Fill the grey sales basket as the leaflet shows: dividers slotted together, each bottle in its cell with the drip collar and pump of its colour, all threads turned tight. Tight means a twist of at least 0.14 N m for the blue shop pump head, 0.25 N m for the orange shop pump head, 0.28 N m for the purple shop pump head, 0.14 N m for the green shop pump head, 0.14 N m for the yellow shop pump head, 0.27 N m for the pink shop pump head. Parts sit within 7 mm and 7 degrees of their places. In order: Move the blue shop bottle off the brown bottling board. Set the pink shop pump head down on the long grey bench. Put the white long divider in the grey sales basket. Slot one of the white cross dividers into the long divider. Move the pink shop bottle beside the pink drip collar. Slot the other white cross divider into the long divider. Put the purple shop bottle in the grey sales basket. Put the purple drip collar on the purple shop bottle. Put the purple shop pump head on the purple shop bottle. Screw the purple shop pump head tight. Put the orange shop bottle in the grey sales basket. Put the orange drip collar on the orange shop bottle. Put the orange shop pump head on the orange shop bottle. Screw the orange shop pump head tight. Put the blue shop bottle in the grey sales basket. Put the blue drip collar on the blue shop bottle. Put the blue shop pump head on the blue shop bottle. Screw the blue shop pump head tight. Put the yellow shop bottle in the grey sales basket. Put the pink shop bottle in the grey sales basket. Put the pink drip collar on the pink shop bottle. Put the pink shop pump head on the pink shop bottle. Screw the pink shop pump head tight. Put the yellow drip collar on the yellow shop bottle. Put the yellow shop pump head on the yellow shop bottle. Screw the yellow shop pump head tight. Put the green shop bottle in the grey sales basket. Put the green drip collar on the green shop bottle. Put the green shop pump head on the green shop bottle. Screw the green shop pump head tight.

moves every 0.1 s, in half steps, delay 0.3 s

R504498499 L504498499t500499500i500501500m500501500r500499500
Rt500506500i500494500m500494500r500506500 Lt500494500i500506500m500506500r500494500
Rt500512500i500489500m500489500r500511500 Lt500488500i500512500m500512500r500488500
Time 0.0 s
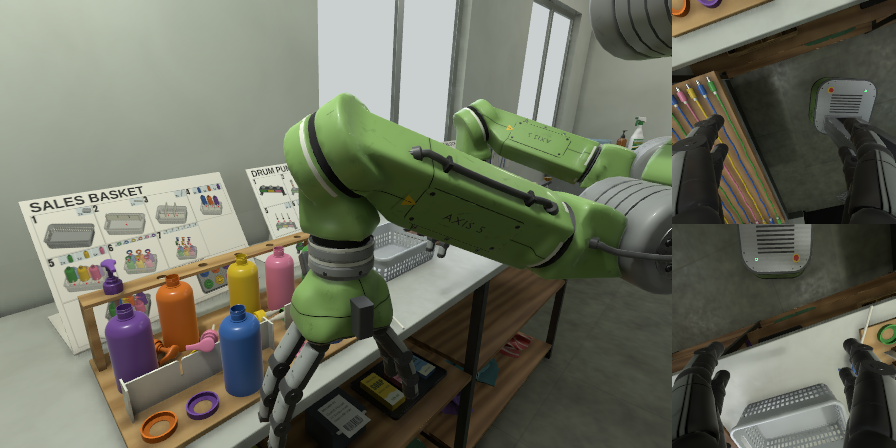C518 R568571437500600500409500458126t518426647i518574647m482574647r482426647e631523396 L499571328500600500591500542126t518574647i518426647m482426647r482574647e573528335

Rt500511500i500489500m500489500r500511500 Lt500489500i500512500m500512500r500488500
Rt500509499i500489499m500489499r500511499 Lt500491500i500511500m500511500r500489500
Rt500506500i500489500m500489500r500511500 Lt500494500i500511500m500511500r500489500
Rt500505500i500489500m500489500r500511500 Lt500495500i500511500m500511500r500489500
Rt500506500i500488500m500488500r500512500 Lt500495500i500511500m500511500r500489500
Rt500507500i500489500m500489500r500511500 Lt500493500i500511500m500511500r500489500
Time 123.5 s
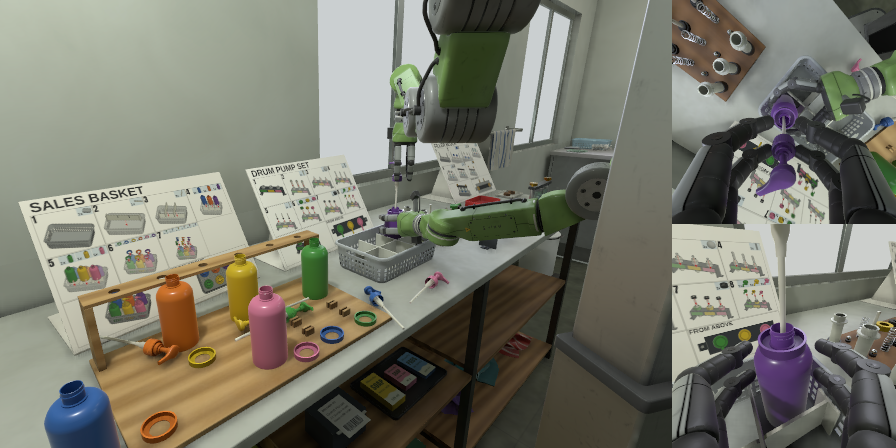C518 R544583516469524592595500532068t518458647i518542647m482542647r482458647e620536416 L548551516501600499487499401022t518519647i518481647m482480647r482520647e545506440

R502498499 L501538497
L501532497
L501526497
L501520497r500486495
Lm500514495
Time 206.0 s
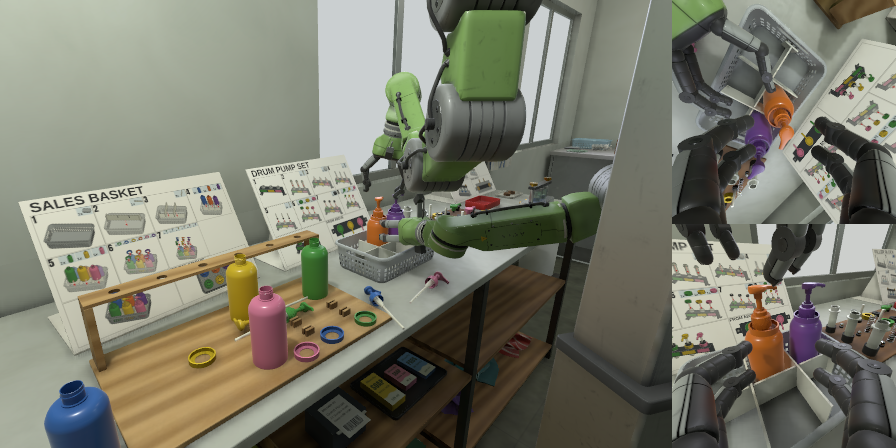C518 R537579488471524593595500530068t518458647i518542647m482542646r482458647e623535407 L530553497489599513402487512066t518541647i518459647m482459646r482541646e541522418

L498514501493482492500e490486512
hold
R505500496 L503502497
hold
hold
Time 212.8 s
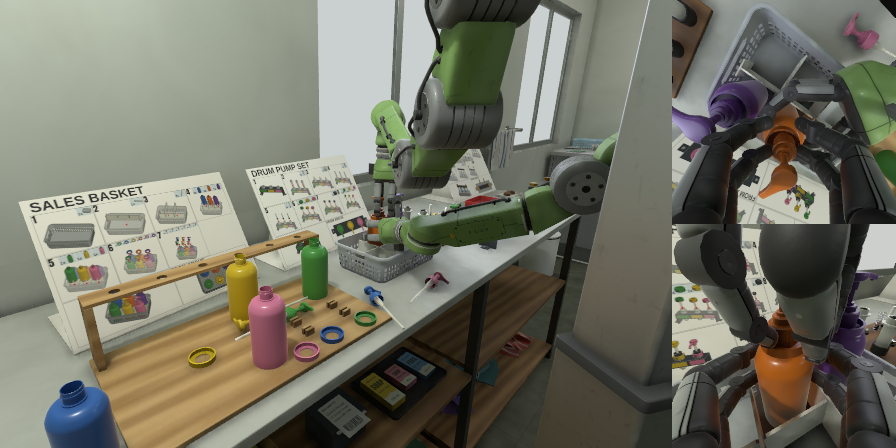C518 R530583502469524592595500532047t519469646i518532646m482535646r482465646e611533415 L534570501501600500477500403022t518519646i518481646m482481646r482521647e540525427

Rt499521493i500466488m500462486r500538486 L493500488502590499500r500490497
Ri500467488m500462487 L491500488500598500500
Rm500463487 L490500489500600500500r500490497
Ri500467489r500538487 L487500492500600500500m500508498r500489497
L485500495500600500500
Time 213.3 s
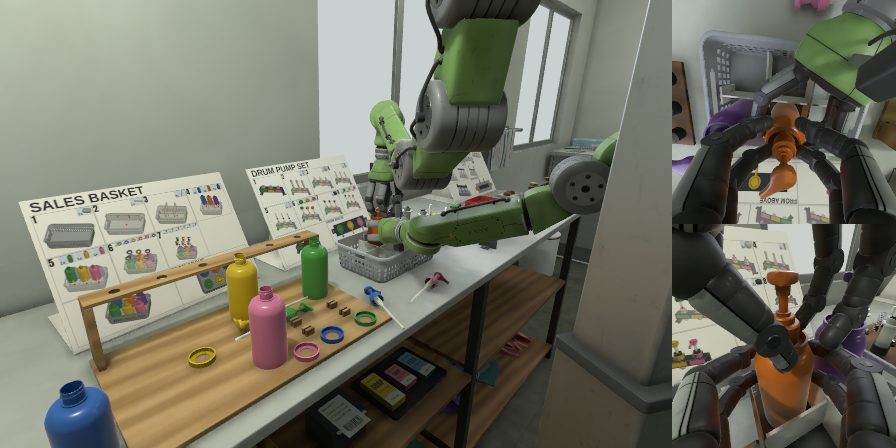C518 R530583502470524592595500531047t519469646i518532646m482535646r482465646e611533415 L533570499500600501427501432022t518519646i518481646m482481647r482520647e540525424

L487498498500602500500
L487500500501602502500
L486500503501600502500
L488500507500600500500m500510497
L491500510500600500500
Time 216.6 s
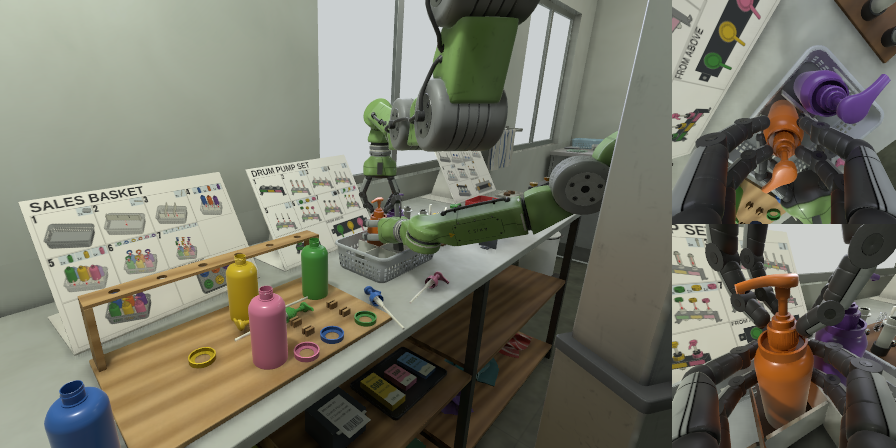C518 R530583502470525592595500531047t518469646i518532646m482535646r482465646e611533415 L530566506501600500599499489031t518524646i518477646m482482644r482517644e538506429

L502476487498478501500m500497501
L501492496498456501500
L502498499498428501500
L504498499498408501500
L504498499500402500500
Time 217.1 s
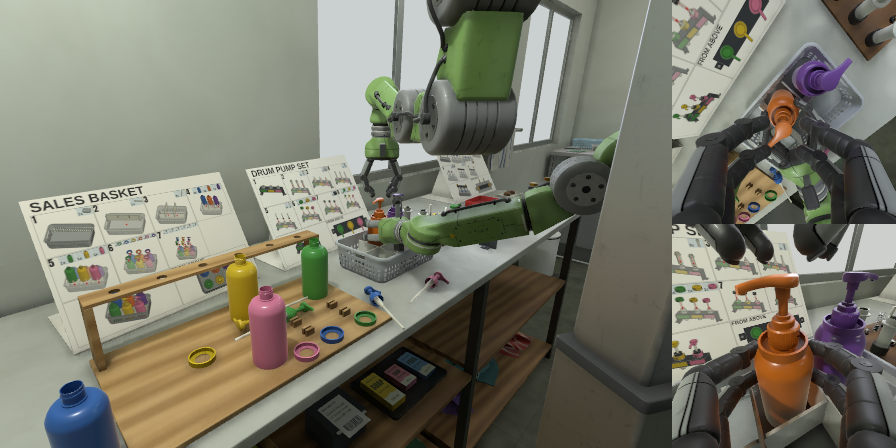C518 R530583502469524592595500531047t518469646i518532645m482535646r482465646e611533415 L530556501500600500600500500031t518524646i518477646m482477646r482523646e538504425

L501498497500400500500
L501498497500398500500
L502498499500398500500
L502500499498400501500
L501500497498400501500
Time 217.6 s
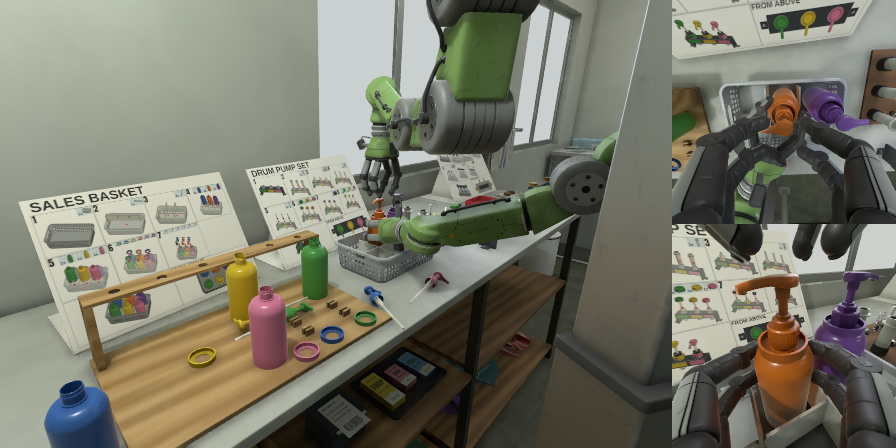C518 R530583502469524592595500531047t518469646i518532645m482535646r482465646e611533415 L530556501501600500564500577031t518524646i518477646m482476647r482523646e538508426

L501498497500400500500
L501498497500400500500
L504498499498398501500
L502498499499398503500
L502498499501400502500
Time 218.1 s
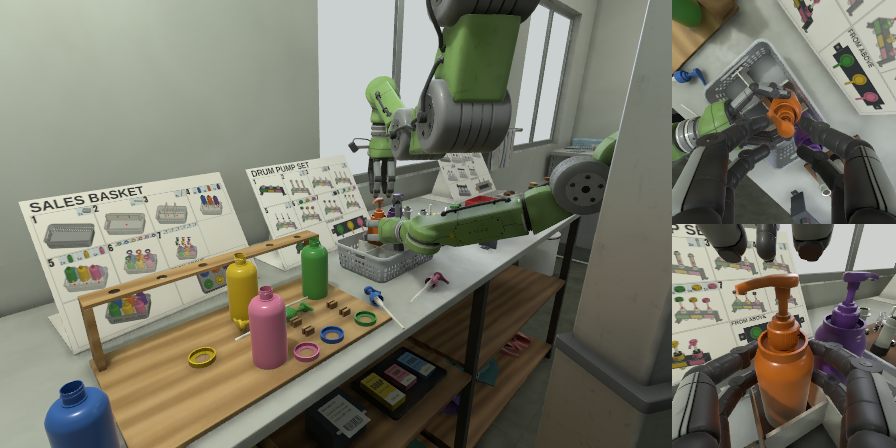C518 R530583502469524592595500531047t518469646i518532645m482535646r482465646e611533415 L530556501501600500473500596031t518524646i518477646m482476647r482523646e538513427

L501500497500400500500
Re498502501 L501498497500400500500e499500504
L501498497500398500500
Re498502501 L503498497500398500500e499498503
L502498499500402500500
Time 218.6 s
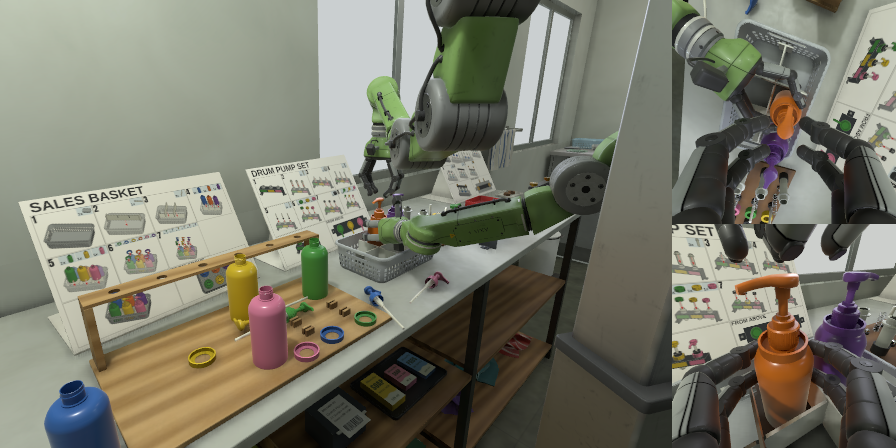C518 R530583502469524592595500531047t518469646i518532645m482535646r482465646e611533415 L530556502500600500405500532031t518524646i518477646m482476647r482523646e538516428

Re498502501 L502500499498422501500e499498504
L502502499500444500500
L503516497500470500500
L503530497500490500500
L501538497
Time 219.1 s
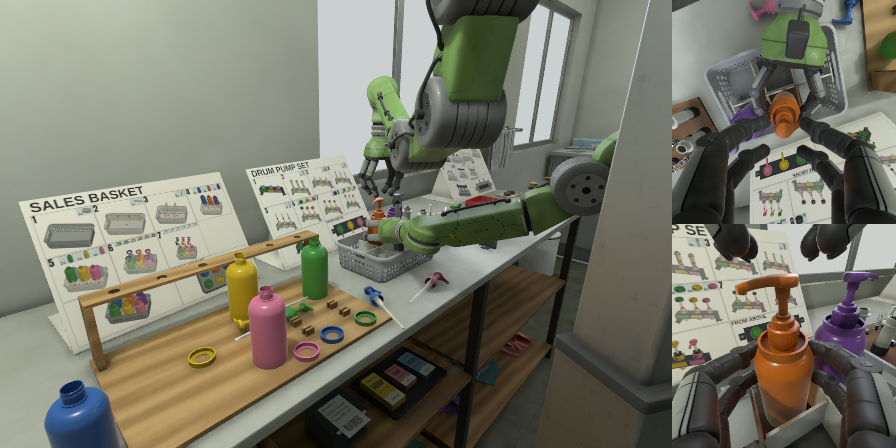C518 R530583502469524592595500531047t518469646i518532645m482535646r482465646e611534415 L530556502500600500411500454031t518524646i518477646m482476647r482523646e538516429

L501538497
L501522497
hold
hold
hold
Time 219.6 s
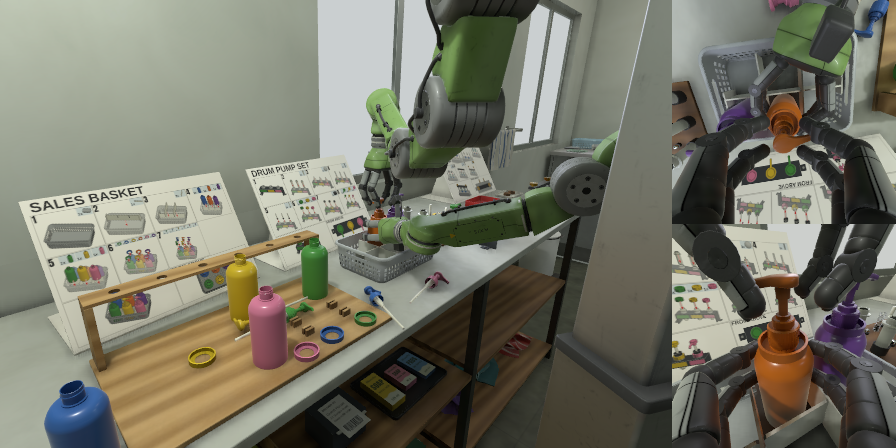C518 R530583502469524592595500531047t518469646i518532645m482535646r482465646e612534415 L530565501500600499418500442031t518524646i518477646m482476647r482523646e538521427

Rt500521494m500462486
L502498499500506500500t500495500i500505500m500505500r500495500
L502498499500514500500
L501498497500526500500m500505500
L501500496500540500500t500495500i500505500m500505500r500495500
L499500496500548500500t500495500i500505500m500505500r500495500
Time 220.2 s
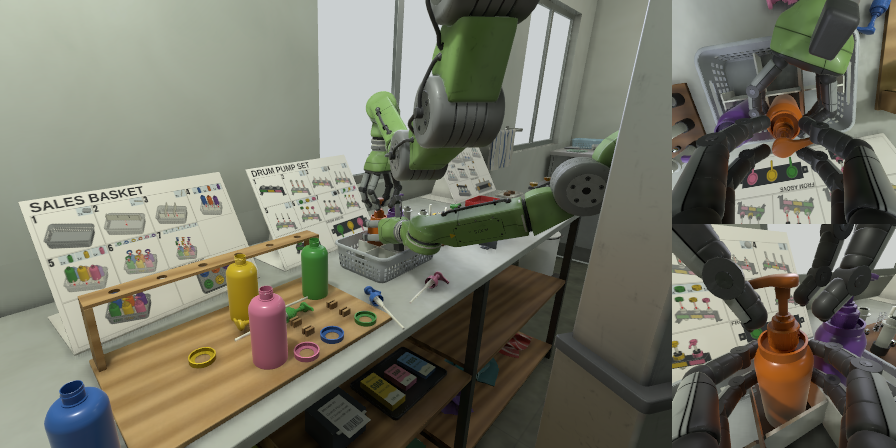C518 R530583502469524592595500531047t519469646i518532645m482535646r482465646e612534415 L530565502500600500416500445027t518521646i518478646m482478647r482521647e538521427

L499498498500548500500m500505500r500495500
L499498498502556499500t500495500i500505500m500505500r500495500
L499500498502576499500t500495500i500505500m500505500r500495500
Rt499520494i500468489m500463487r500538486 L497500499500588500500t500495500i500505500m500505500r500495500
L498498501500592500500t500495500i500505500m500505500r500495500
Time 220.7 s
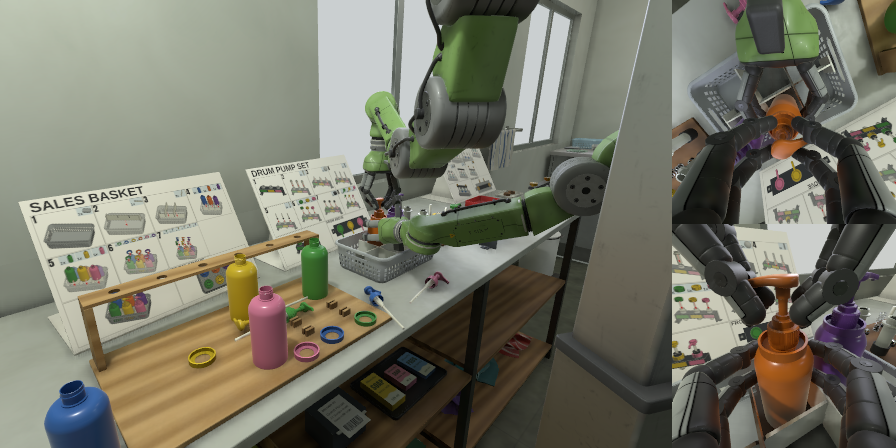C518 R530583502470524592595500531047t519469646i518532646m482535646r482465646e611534415 L530565501500600500401500489012t518514646i518486646m482486647r482514647e538520427

L498498501500592500500t500495500i500505500m500505500r500495500
L498500501501592502500t500495500i500505500m500505500r500495500
L500500500502592499500t500499499i500502499m500502499r500498499
L500500500502594499500t500492496i500513494m500513494r500487494
L501498502500592500500t500488494i500517491m500517491r500483491
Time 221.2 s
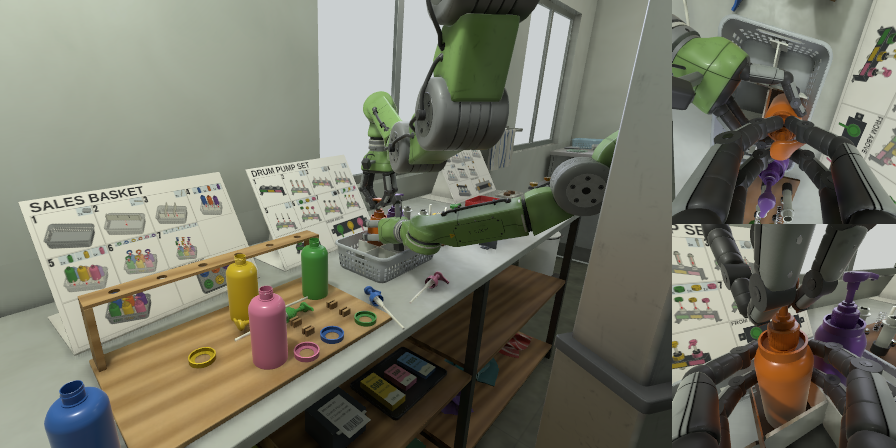C518 R530583502470524592595500531047t518469646i518532646m482535646r482465646e612534415 L528565502500600500427500568000t519507647i518492647m482493647r482507647e538517427

L501498502500592500500t500480489i500528483m500528483r500472483
L501498504502594499500t500472482i500539471m500539471r500461471
L503498503503592501500
L503498501501592502500
L504498501500592500500
